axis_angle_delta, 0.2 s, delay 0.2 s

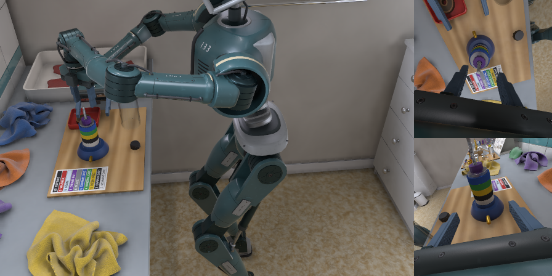R 519 -79 96, 0 96 -27, 100 0 0, 92. L 511 27 220, 0 1 -100, -85 53 0, 54. Base. Camera 212 1245 1003, -6 -78 -62, -100 9 -2

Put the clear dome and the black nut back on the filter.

right position: -1.9 -8.4 0.7; rotation: -1.00 -0.06 0.00 2.0
left position: -7.4 -0.3 0.1; rotation: 0.00 0.00 1.00 42.4
